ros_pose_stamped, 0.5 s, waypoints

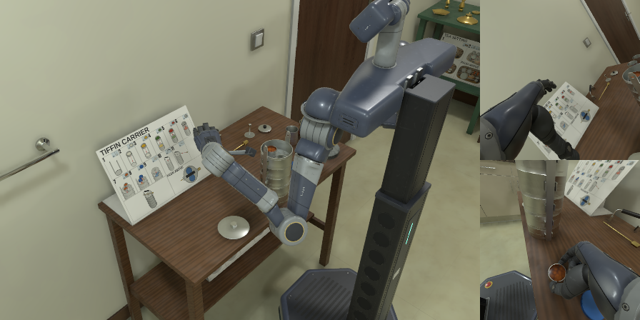R 316 -107 28, -36 31 -88, 65 76 0, 23, tips 15 20 124, 15 72 125, 6 44 65, -10 41 58, -21 40 53. L 374 364 356, 41 -28 -87, -71 50 -50, 96, tips 15 28 114, 21 -121 115, 4 -122 116, -13 -122 112, -28 -118 91. Base. Camera -492 1180 1255, 53 -58 -62, -74 -67 0
right_pose: {position: {x: 0.3162, y: -0.1066, z: 0.0280}, orientation: {x: -0.335, y: -0.910, z: -0.084, w: 0.229}}
right_gripper: {position: 0.0225}
right_thumb: {thumb_x: 0.0149, thumb_y: 0.0201, thumb_z: 0.1243}
right_index: {index_x: 0.0150, index_y: 0.0715, index_z: 0.1253}
right_middle: {middle_x: 0.0063, middle_y: 0.0438, middle_z: 0.0655}
right_ring: {ring_x: -0.0097, ring_y: 0.0410, ring_z: 0.0581}
right_little: {little_x: -0.0214, little_y: 0.0404, little_z: 0.0529}
left_pose: {position: {x: 0.3744, y: 0.3636, z: 0.3562}, orientation: {x: -0.447, y: 0.856, z: -0.229, w: 0.120}}
left_gripper: {position: 0.0960}
left_thumb: {thumb_x: 0.0153, thumb_y: 0.0277, thumb_z: 0.1142}
left_index: {index_x: 0.0212, index_y: -0.1212, index_z: 0.1149}
left_middle: {middle_x: 0.0042, middle_y: -0.1217, middle_z: 0.1160}
left_ring: {ring_x: -0.0126, ring_y: -0.1221, ring_z: 0.1123}
left_little: {little_x: -0.0285, little_y: -0.1182, little_z: 0.0913}
base: {forward: 0.0000, left: 0.0000, turn_left: 0.000}

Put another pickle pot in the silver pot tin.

right_pose: {position: {x: 0.3159, y: -0.1050, z: 0.0382}, orientation: {x: -0.336, y: -0.910, z: -0.082, w: 0.226}}
right_gripper: {position: 0.0082}
right_thumb: {thumb_x: 0.0159, thumb_y: 0.0318, thumb_z: 0.1223}
right_index: {index_x: 0.0161, index_y: 0.0610, index_z: 0.1227}
right_middle: {middle_x: 0.0063, middle_y: 0.0448, middle_z: 0.0628}
right_ring: {ring_x: -0.0107, ring_y: 0.0421, ring_z: 0.0556}
right_little: {little_x: -0.0213, little_y: 0.0410, little_z: 0.0516}
left_pose: {position: {x: 0.3745, y: 0.3643, z: 0.3559}, orientation: {x: -0.447, y: 0.857, z: -0.227, w: 0.119}}
left_thumb: {thumb_x: 0.0152, thumb_y: 0.0277, thumb_z: 0.1142}
left_middle: {middle_x: 0.0042, middle_y: -0.1217, middle_z: 0.1159}
left_ring: {ring_x: -0.0126, ring_y: -0.1223, ring_z: 0.1122}
left_little: {little_x: -0.0279, little_y: -0.1185, little_z: 0.0912}
base: {forward: 0.0007, left: 0.0000, turn_left: 0.000}
